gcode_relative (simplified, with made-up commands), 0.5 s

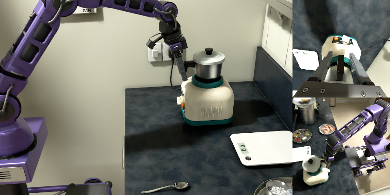R 607 215 189, 26 1 -97, -5 100 0, 54. Camera 435 -931 727, 3 88 -48, 100 -5 -4

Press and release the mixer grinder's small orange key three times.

G91 G1 X-34.1 Y-21.8 Z-41.6 A0.3 B-11.5 C-1.7 S0.0
